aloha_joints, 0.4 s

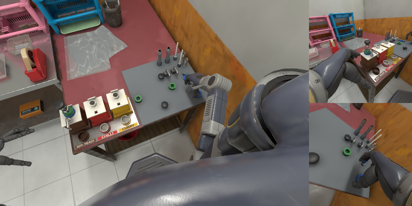R joints 58 -4 -20 98 21 -63 -38, 404 -354 78, 1 1 -100, 100 -9 1, 74, tips 14 2 124, 24 91 125, 6 91 125, -10 40 66, -22 39 59. L joints 96 23 -45 80 79 -102 -50, 349 374 192, 4 -61 -79, -92 28 -26, 96, tips 15 12 123, 21 -106 124, 4 -106 125, -13 -107 122, -28 -104 102. Torso joints 699. Base. Head -22 64. Camera 89 -22 763, 41 -16 -90, -37 -93 0
[1.683, 0.408, -0.787, 1.401, 1.377, -1.783, -0.869, 1.00, 0.015, 0.012, 0.123, 0.021, -0.106, 0.124, 0.004, -0.106, 0.125, -0.013, -0.107, 0.122, -0.028, -0.104, 0.102, 1.015, -0.078, -0.353, 1.705, 0.366, -1.101, -0.655, 0.77, 0.014, 0.002, 0.124, 0.024, 0.091, 0.125, 0.006, 0.091, 0.125, -0.010, 0.040, 0.066, -0.022, 0.039, 0.059, 0.699, 0.000, 0.000, 0.000, -0.377, 1.118]

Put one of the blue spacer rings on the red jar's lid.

[1.683, 0.408, -0.787, 1.400, 1.377, -1.783, -0.869, 1.00, 0.015, 0.012, 0.123, 0.021, -0.106, 0.124, 0.004, -0.106, 0.125, -0.013, -0.107, 0.122, -0.028, -0.104, 0.102, 1.056, -0.038, -0.289, 1.586, 0.364, -0.996, -0.634, 0.78, 0.014, 0.001, 0.124, 0.024, 0.091, 0.125, 0.006, 0.091, 0.125, -0.010, 0.040, 0.066, -0.021, 0.039, 0.059, 0.699, 0.000, 0.000, 0.000, -0.377, 1.118]
